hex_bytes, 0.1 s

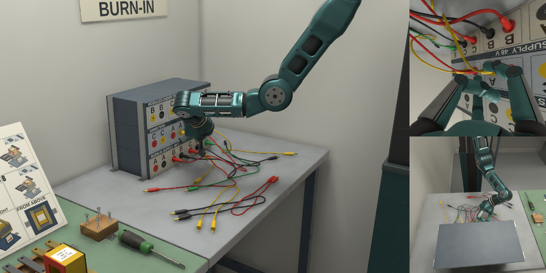R -48 470 1342, -22 54 81, -89 -45 6, 30, tips 0 29 106, 17 10 152, -17 10 152. Base. Camera 1441, 0 34 94, 100 1 0

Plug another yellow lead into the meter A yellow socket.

8017F8804800800800CC8800800800800800800800800800800800800
